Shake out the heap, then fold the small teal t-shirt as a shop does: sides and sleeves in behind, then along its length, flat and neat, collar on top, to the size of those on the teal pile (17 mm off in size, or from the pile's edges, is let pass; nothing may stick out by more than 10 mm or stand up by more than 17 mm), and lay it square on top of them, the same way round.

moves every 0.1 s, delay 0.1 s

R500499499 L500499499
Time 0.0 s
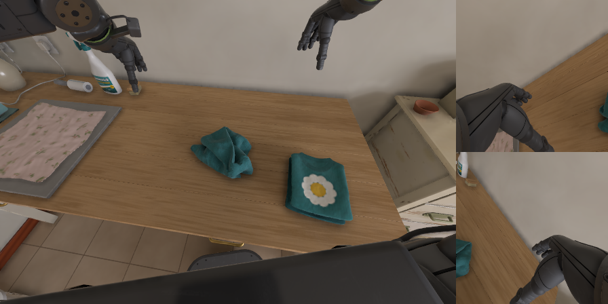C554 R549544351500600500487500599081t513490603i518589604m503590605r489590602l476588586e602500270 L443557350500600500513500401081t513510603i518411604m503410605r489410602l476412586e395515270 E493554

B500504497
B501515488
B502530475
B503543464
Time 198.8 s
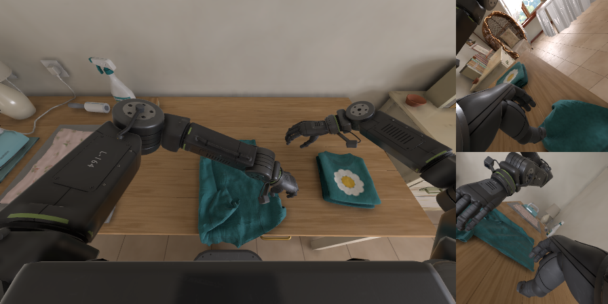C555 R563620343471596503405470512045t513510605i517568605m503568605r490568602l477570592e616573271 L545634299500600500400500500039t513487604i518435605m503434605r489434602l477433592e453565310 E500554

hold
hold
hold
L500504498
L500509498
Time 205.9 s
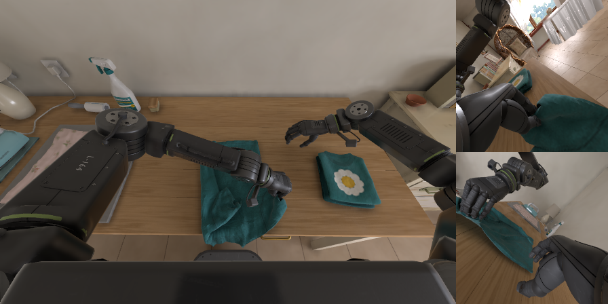C555 R563620344470595504405470512045t513510605i517568605m503568605r490568602l477570592e616573271 L542631298513599500401513500000t512469604i518459605m503461606r490462602l476460592e440569308 E500554

L472482499500501490500
L471485499500501490500
L470487499500500491500t506464479
L470489499500500492500
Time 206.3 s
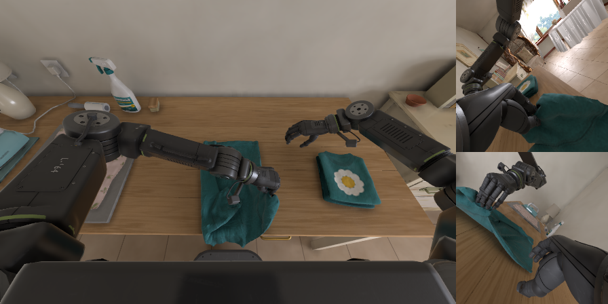C555 R563620344470595504405470512045t513510605i517568605m503568605r490568602l477570592e616573271 L532623298526597500403526500000t512469604i518459605m503461606r490462602l476460592e427568306 E500554

L472491499500500492500
L474493499500500493500
L477495499499500494500
L480497499499500495500
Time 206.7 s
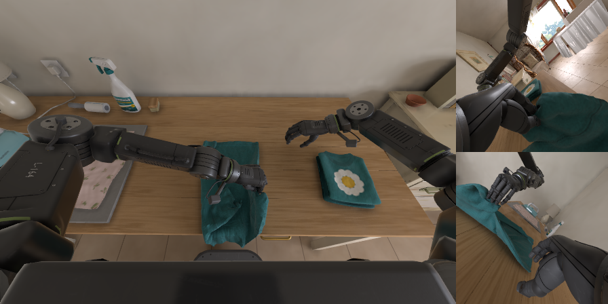C555 R564620344470595504405470512045t513510605i517568605m503568605r490568602l477570592e616573272 L523620298535594500406535500000t512469604i518458605m503460606r490462602l476460592e415567302 E500554

L487498499
L493499499
hold
hold
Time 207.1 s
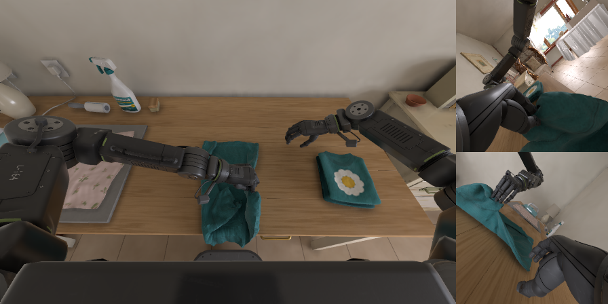C555 R564620344471595504405470512045t513510605i517568605m503568605r490568602l477570592e617573272 L518619298539592499408539500000t512469604i518458605m503460606r490462602l476460592e409565299 E500554

hold
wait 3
R495503497500500502500
R490507495500499504500
R485511492501499506500
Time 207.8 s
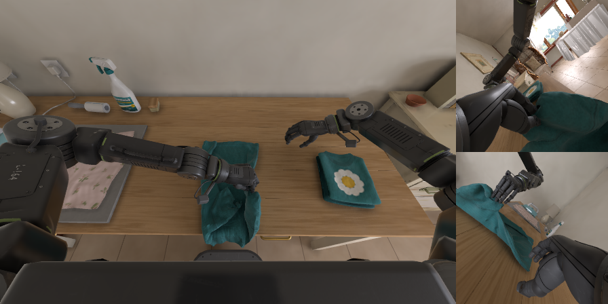C555 R563621343470595504406469512045t513510605i517568605m503568605r490568602l477570592e616573271 L518619298539592499408539500000t512469604i518458605m503460606r490462602l476460592e409565299 E500554

R482513491501499508500
R479516490501499509500
R476518490501498510500
R473520490501498511500
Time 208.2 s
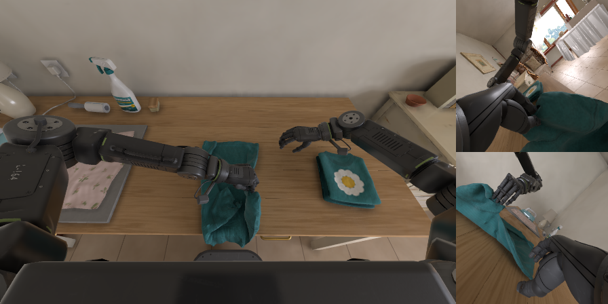C555 R557626341461592504408461510045t513510605i517568605m503568605r490568602l477570592e615577271 L518619298539592499408539500000t512469604i518458605m503460606r490462602l476460592e409565299 E500554

R472521490501498512500e488521502
R470523491501498513500e485523503
R469524492502498512500
R468526493
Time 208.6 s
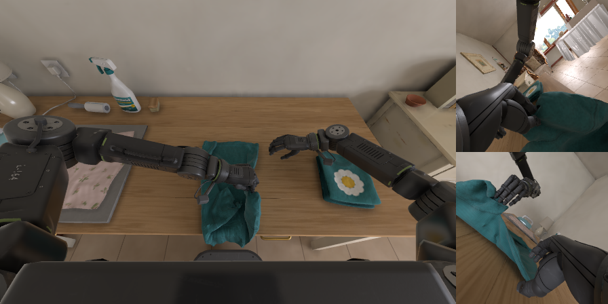C555 R547633338448586504415448507045t513510605i517568605m503568605r490568602l477570592e612584271 L518620298539592499408539500000t512468604i518458605m503460606r490462602l476460592e409565299 E500554

R467527493501499504500
R467523494
R466518496
R467511497
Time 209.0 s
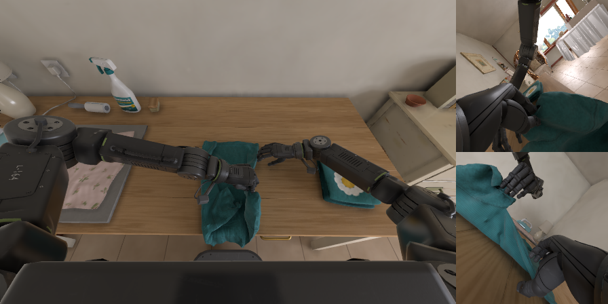C555 R538641336444583504417444506045t513510605i517568605m503568605r490568602l477570592e606592272 L518620298539592499408539500000t512468604i518458605m503460606r490462602l476460592e409565299 E500554

R468506498e488507509
R469502498e489504509
R471499499
R474499499
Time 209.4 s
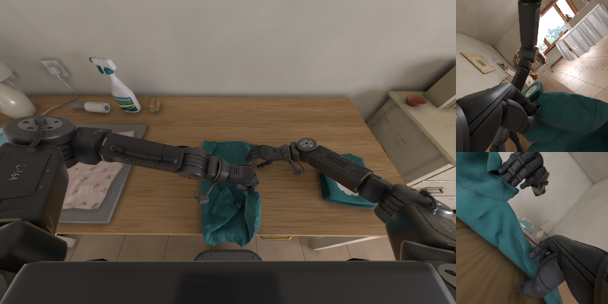C555 R527644336444583504417444506045t513511604i517568605m503568605r490568602l477570592e602594274 L518619298539592499408539500000t512468604i518458605m503460606r490462602l476460592e409565299 E500554

R478499499
R485499499
hold
hold
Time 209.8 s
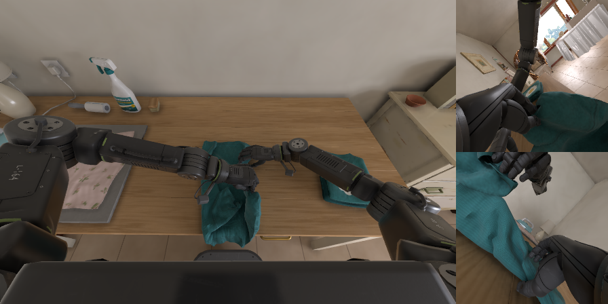C555 R520644336444583504417444506045t513511604i517568605m503568605r490568602l477570592e599596276 L518620298539592499408539500000t512468604i518458605m503460606r490462602l476460592e410565299 E500554

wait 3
R500500502t500506500i500494500m500494500r500495500l500495500
R500500505i500490500m500490500
R500500509t500506500i500495500m500495500r500495500l500495500
R501499511t500504500i500495500m500495500r500495500l500495500
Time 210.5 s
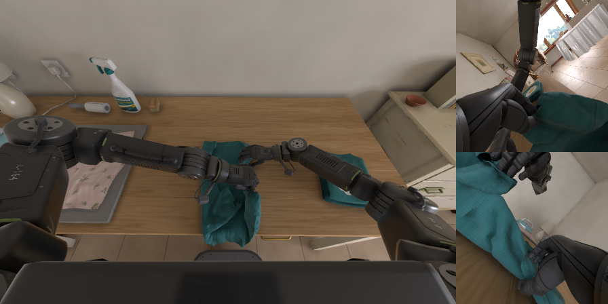C555 R519644337444583504417444506036t513514605i517563605m503563605r490565602l477566592e598596277 L518620298539592499408539500000t512468604i518458605m503460606r490462602l476460592e409565299 E500554

R502499513t500504500r500495500l500495500
R502499515500500499500t500505499i500497499m500498499r500494500l500494500
R503500516t501519495i500490498m500495499r500493500l500493500
R504500517500501499500t500502500i500499500m500499500r500499500l500499500
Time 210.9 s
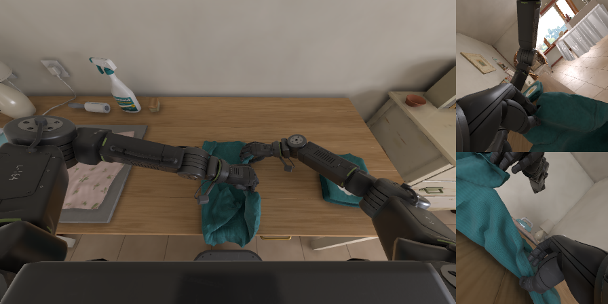C555 R519644341444583504417444506026t513520604i517558605m503558605r490558602l476560592e596596279 L518620298539592499408539500000t512468604i518458605m503460606r490462602l476460592e409565299 E500554

R504500518500501499500t501508498i500495499m500497499r500496500l500496500
R504499518t501511497i500493499m500495499r500496500l500496500
R504500518500502498500t499493502i500504501m500502501r500503500l501504500
R505500517t499488503
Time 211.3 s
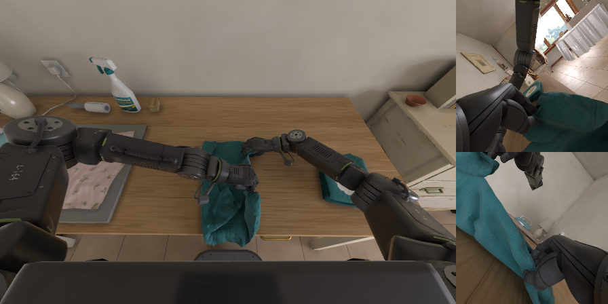C555 R521644347445583504417445506007t514532602i517550604m503554604r490553602l476554592e592596283 L518620298539592499408539500000t512468604i518458605m503460606r490462602l476460592e409565299 E500554

R505500516500503498500e491495512
R505500515
R505499514500502499500i500501500
R505500512500502499500
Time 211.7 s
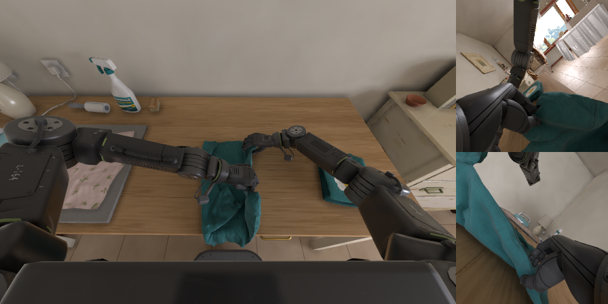C555 R523644353446584505416446509024t513521605i517557605m503558605r490558602l477560592e589594286 L518619298539592499408539500000t512468604i518458605m503460606r490462602l476460592e409565299 E500554

R504500511
R504500508500502499500
R502499505
R501499502
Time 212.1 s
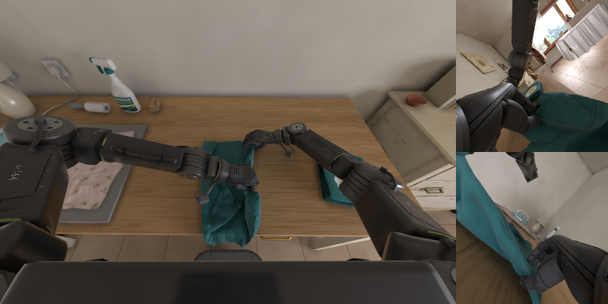C555 R524645357447585506416447510025t513520605i517558605m503558605r490558602l477560592e586594289 L518619298539592499408539500000t512468604i518458605m503460606r490462602l476460592e409565299 E500554

hold
hold
hold
R500500499500500496500
R500500499500500492500
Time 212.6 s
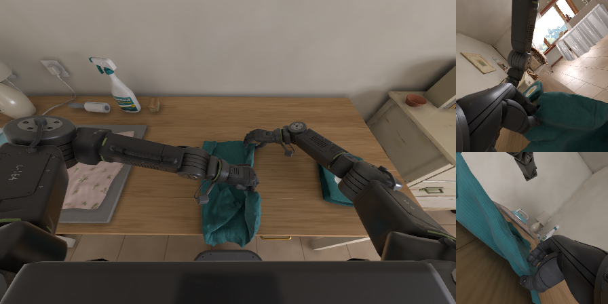C555 R525645358448585506416447511025t513520605i517558605m503558605r490558602l477560592e585593289 L518619298539592499408539500000t512468604i518458605m503460606r490462602l476460592e409565299 E500554

R499501500499500487500
R498501500499500484500
R498501500498500482500
R499501501499500481500
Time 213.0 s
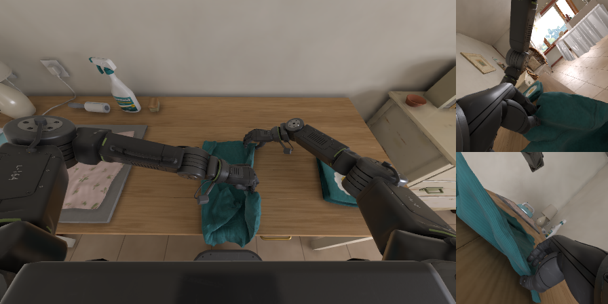C555 R525646358458591505410458511025t513520605i517558605m503558605r490558602l477560592e587591290 L518619298539592499408539500000t512468604i518458605m503460606r490462602l476460592e409565299 E500554

R499501501499500483500
R499501500499500486500e497484511
R499500499499500491500
hold
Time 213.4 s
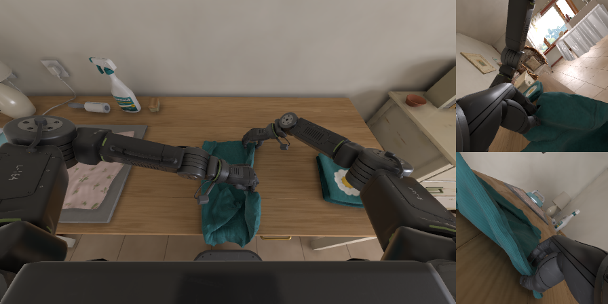C555 R525647359478598503403478512025t513521605i517558605m503558605r490558602l477560592e587586294 L518620298539592499408539500000t512468604i518458605m503460606r490462602l476460592e410565299 E500554

hold
hold
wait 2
Rt500504500i500497500m500497500r500497500l500498500
Rt500506500i500495500m500495500r500494500l500496500
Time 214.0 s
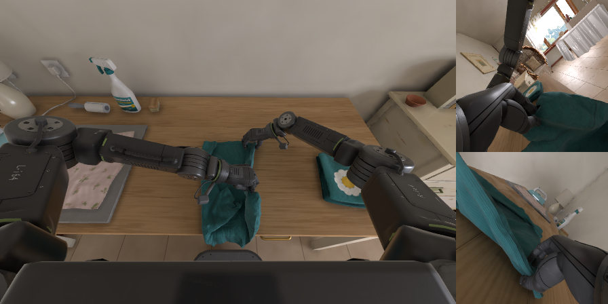C555 R525647359481598503403481512024t513521605i517558605m503558605r490558602l477560592e587584295 L518620298539592499408539500000t512468604i518458605m503460606r490462602l476460592e409566299 E500554

Ri500495500m500495500l500496500
Rt500505500i500495500m500494500r500494500l500495500
Rt500505500i500495500m500494500r500494500l500495500
Rt500505500i500495500m500494500r500494500l500495500
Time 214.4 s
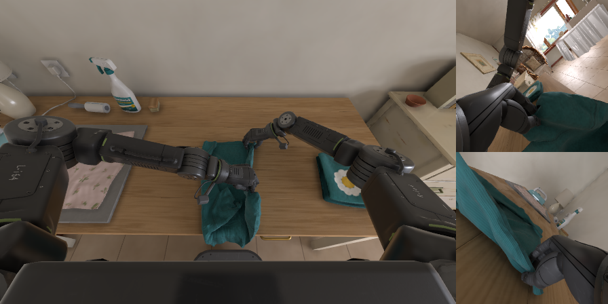C555 R525647359481598503403480512011t513527605i517552605m503551606r490551603l477555592e587584294 L518620298539592499408539500000t512468604i518458605m503460606r490462602l476460592e409566299 E500554

Rt500505500i500494500m500494500r500494500l500495500
Rt500505500i500494500m500494500r500494500l500495500
Rt500506499i500494499m500494499r500494499l500495500
Rt500507500i500493499m500493499r500494499l500494500
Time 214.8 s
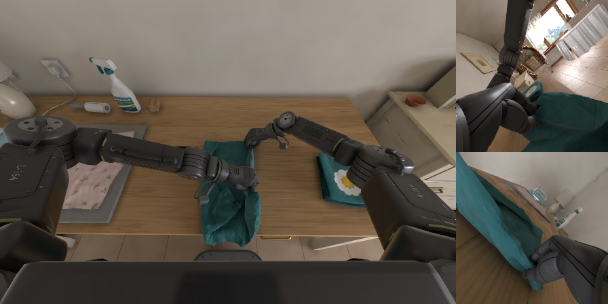C555 R525647359481598503403480512002t513531605i518546606m503545606r490543603l477548592e587584295 L518620298539592499408539500000t512468604i518458605m503460606r490462602l476460592e409566299 E500554

Rt500506499i500493498l500494500
Rt500504498m500494498l500494500
Rt501515496i499494498m501494497
Rt502530489i498488495m501491495
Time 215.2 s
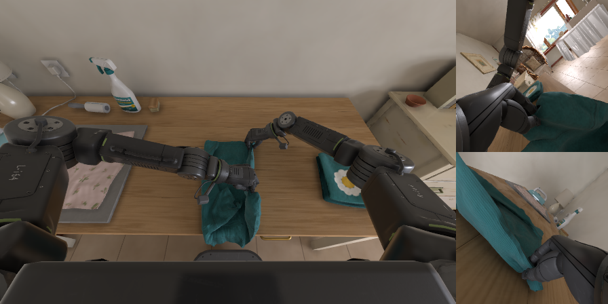C555 R525647359481598503403480512001t513529606i518543606m503542607r490538602l476541592e587584295 L518620298539592499408539500000t512468604i518458605m503460606r490462602l476460592e409566299 E500554

Rt505541479i498481491m502488493
Rt505542476i498478489m502487492
hold
hold
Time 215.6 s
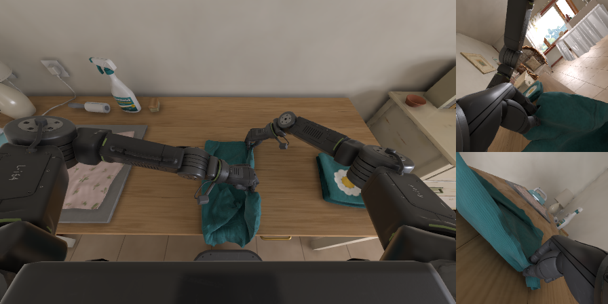C555 R525647359481598503403480512000t513534606i518545606m503542606r490538602l477540592e587584295 L518620298539592499408539500000t512468604i518458605m503460606r490462602l476460592e410566299 E500554

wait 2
R499497499500500498500 L498500499501500499500
R498494500500500497500 L495500498501500498500
R497491501499500496500 L493500498501500497500
R496488501499500495500 L491500498500500497500
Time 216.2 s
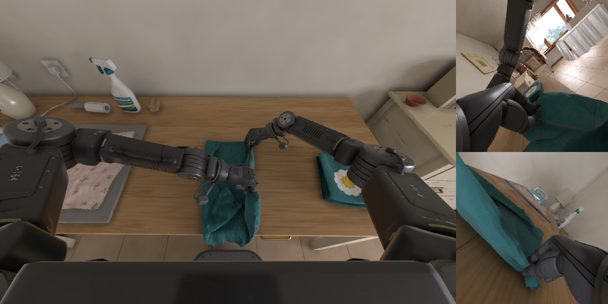C555 R525646359482598503402482512000t514534606i518545606m503542607r490538602l477540592e587583295 L518620298539592500408539500000t512468604i518458605m503460606r490462602l476460592e409566298 E500554

R495488500499500494500 L490501498500500497500
R495487500499500493500 L489501498500500496500
R494488500499500492500 L488502497501500496500
R493489501499499492500 L488503497501500495500
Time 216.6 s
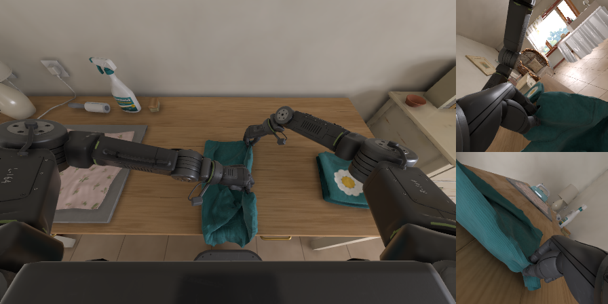C555 R524643359489599502401488512000t514534606i518545606m503542607r490538602l477540592e587580297 L515620298543590500410543500000t512468604i518458605m503460606r490462602l476460592e405565296 E500554

R491490501499499492500 L487503497500500495500
R490491501499499491500 L486504498500500496500
R489492501499499491500 L485506498500500496500
R489493500499500490500 L485508498500500496500
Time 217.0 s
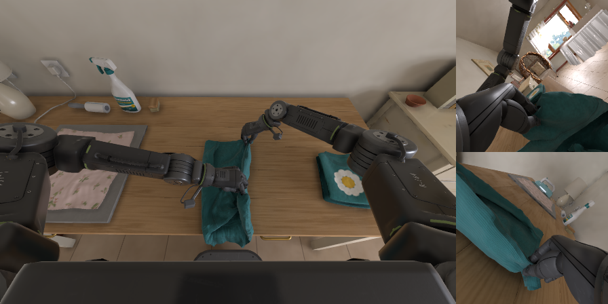C555 R522640360498600500401498511000t514534606i518545606m503542607r490538602l477540592e584576300 L511621297548588501412548500000t512468604i518458605m503460606r490462602l476460592e402565294 E500554

R488493500499500490500 L485510498500500496500
R487494500499500489500 L486510498500501496500
R486495500499499489500 L486511498500501496500
R486496501499499490500 L486511498500500496500
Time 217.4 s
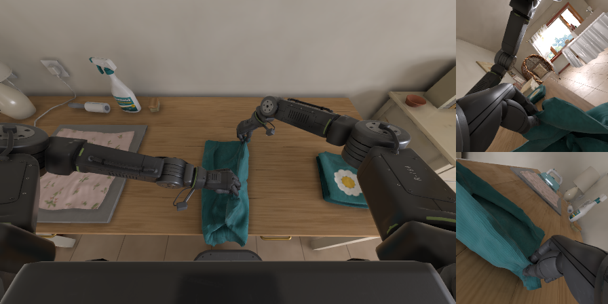C555 R518638360509600499401510511000t514534606i518545606m503542607r490538602l477540592e580572303 L506624297552585501415552500000t512468604i518458605m503460606r490462602l476460592e399563292 E500554

R486498500499499490500 L486511498500500496500
R486498500499499490500e473492510 L487511498500500496500
R486500500499499490500e472492509 L487511497500500496500
R486502500499499490500 L488511498500500496500
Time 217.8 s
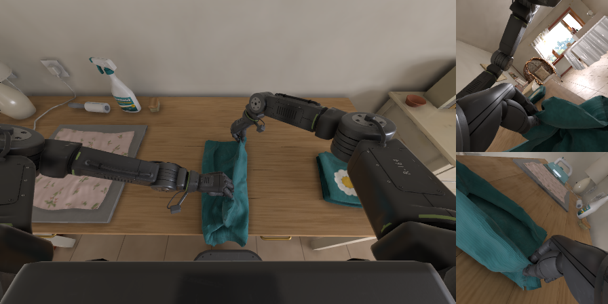C555 R514637361521598498403521510000t514534606i519545606m503542606r490538602l477540592e572569306 L501628297556583500417556501000t512468604i518458606m503460606r490462602l476460592e397563290 E500554

R486504500500499491500 L489511498500500496500
R487506499500498491500 L490511498500500496500
R488506500500499492500 L491510498500500496500
R489507500500499492500 L492509498500500497500e497508495
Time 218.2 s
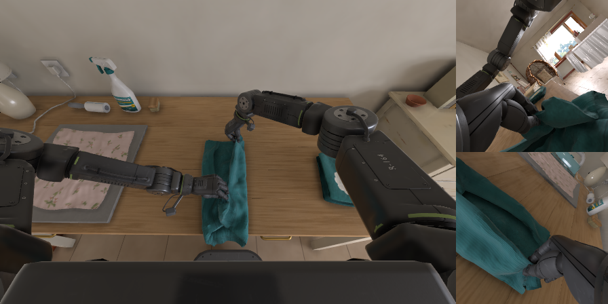C555 R510638361531595497405531509000t514534606i519545606m503542606r490538602l477540592e563567309 L498631297560580500420560500000t512468604i518458606m503460606r490462602l476460592e396564289 E500554

R490507500500499493500 L492509498500500497500e497509494
R490507499500499494500 L493508498e497509494
R491506499500499495500 L494507498500500498500
R493505498500499496500 L496506499500500498500
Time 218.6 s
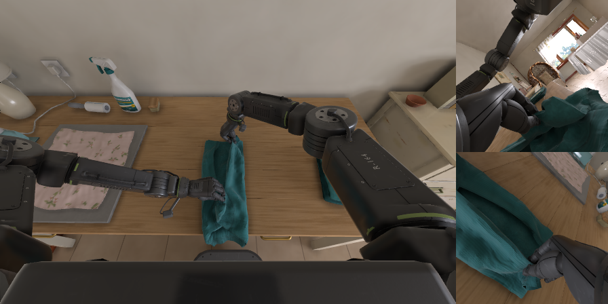C555 R507640362539592497408539507000t514534606i519545606m503542606r490538602l477540592e555568309 L495634296563578500422563500000t512468604i518458606m503460606r490462602l476460592e395567287 E500554

R496503499500500497500 L498504499
hold
R500500499
hold
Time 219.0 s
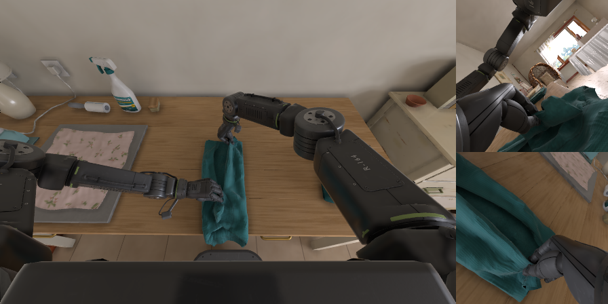C555 R504642362543590497410544507000t514534606i519545606m503542606r490538602l477540592e550569309 L494636296564576500424564500000t512468604i518458606m503460606r490462602l476460592e395568286 E500554

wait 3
R502499499 L502499499
hold
hold
R502499498
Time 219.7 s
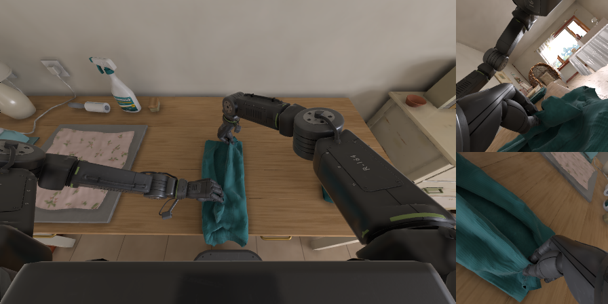C555 R504642362544590497410544507000t514534606i519545606m503542606r490538602l477540592e550569309 L494636296564576500424564500000t512468604i518458606m503460606r490462602l476460592e395568286 E500554

hold
L501500500
hold
hold
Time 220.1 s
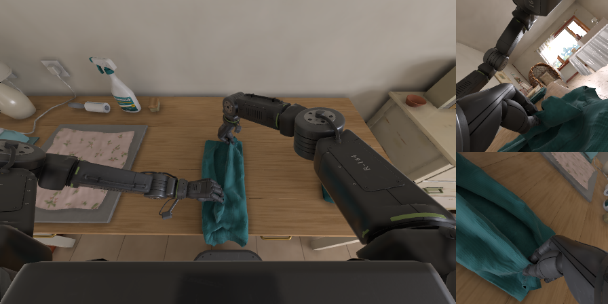C555 R505642362544590497410544507000t514534606i519545606m503542606r490538602l477540592e550569309 L494636296564576500424564500000t512468604i518458606m503460606r490462602l476460592e395568286 E500554

L504497499
L507495498500500501500
L510493498500500502500
L511492498500500503500
